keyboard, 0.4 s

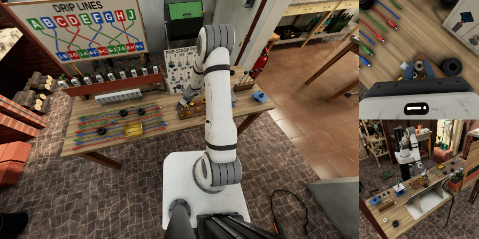R -1 733 589, -41 89 21, 47 0 88, 26. Base. Camera 788, 0 85 52, 100 0 0

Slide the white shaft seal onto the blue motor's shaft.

> d13 r26 s1 q16 x10
